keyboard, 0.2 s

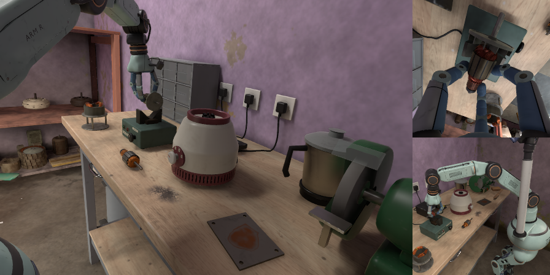R -215 170 900, 12 99 8, -85 14 -50, 40, tips 0 -32 153, 21 15 146, -22 13 147. Camera 342, 3 33 94, 100 -9 0

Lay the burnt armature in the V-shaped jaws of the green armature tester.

> d1 f12 x15
